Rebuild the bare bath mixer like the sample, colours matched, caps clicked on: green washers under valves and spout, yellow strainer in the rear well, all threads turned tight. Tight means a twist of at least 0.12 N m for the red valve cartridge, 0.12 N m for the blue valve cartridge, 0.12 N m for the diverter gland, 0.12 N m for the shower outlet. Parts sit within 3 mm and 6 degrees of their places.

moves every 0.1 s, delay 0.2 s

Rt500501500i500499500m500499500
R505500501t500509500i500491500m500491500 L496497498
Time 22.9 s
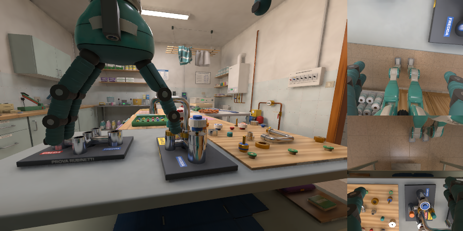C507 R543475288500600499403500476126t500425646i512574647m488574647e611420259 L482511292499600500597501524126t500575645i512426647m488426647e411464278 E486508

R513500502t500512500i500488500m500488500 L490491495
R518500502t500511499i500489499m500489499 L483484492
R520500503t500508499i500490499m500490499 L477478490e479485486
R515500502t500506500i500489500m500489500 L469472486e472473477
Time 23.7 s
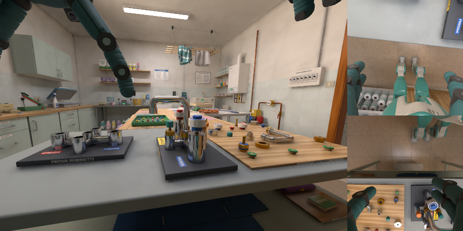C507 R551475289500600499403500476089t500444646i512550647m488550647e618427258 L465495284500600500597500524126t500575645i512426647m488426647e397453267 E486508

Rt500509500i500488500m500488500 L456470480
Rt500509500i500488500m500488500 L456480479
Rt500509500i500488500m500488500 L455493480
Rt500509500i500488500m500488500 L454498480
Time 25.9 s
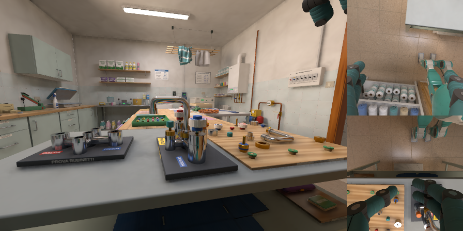C507 R551475289500600499403500476024t500479645i512520646m488520646e618426258 L396479253499600499597501524126t500575645i512426647m488426647e372444187 E486508

R506498504e501498496
R508498505501500499500e501497494
R510497507502500498500e501498493
R512497508502500498500e502499493
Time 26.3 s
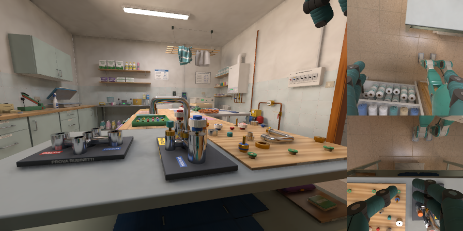C507 R553474291501600500403501476024t500479645i512520646m488520646e619427258 L396479253499600499597501524126t500575645i512426647m488426647e372444187 E486508

R515496509502500498500e503499492
R517495509503500497500e503498491
R519495510503500497500e503499490
R521494510502500498500e504499489
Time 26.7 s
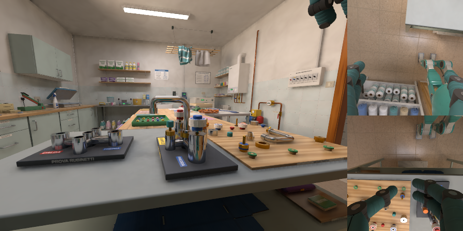C507 R558473294504600503403504476024t500479645i512520646m488520646e620426255 L396479253499600499597501524126t500575645i512426647m488426647e372444187 E486508

R523494509502500498500e505500488
R525495508502500498500e505500487
R527495508502500498500e505502487
R528494507502501498500e506503486
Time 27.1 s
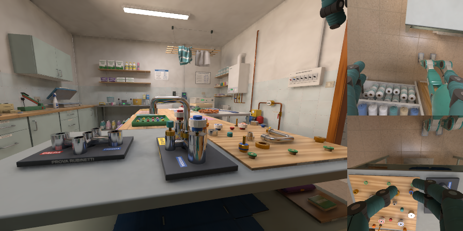C507 R568470298507600506403508477024t500479645i512520646m488520646e622426250 L396479253500600499597501524126t500575645i512426647m488426647e372444187 E486508

R530495506501501498500e506504486
R530496504e507504486
R530498503
R531500501
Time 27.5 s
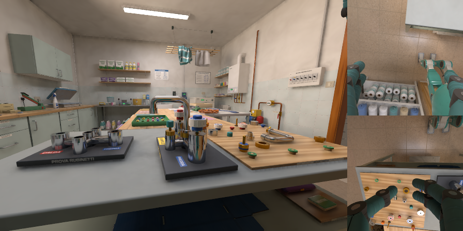C507 R580468302509599508403511477024t500479645i512520646m488520646e625427244 L396479253500600499597501524126t500575645i512426647m488426647e372444187 E486508

R530502500499500500500e508510488
R529503499499500501500e509513491
R527505499498499502500e509513491
R526506498498499502500e508512491
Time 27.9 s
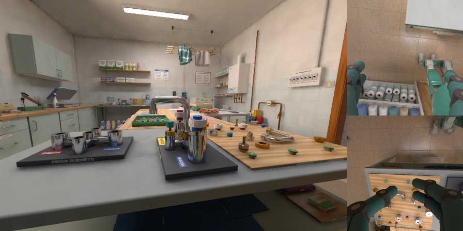C507 R593468302509599508403510477024t500479645i512520646m488520646e628431238 L396479253500600499597501524126t500575645i512426647m488426647e372444187 E486508

R524508497498499502500e508512493
R521509497498498502500e507513494
R519509497498498502500e506512495
R517510497498498502500e506512496
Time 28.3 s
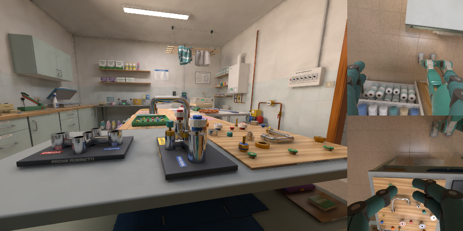C507 R604471301505600505403506475024t500479645i512520646m488520646e632437234 L396479253500600499597501524126t500575645i512426647m488426647e372444187 E486508

R515509497498498502500e505511497
R512510497498498502500e504511499
R510509498498498502500e504510499
R508508498498498502500e503508499
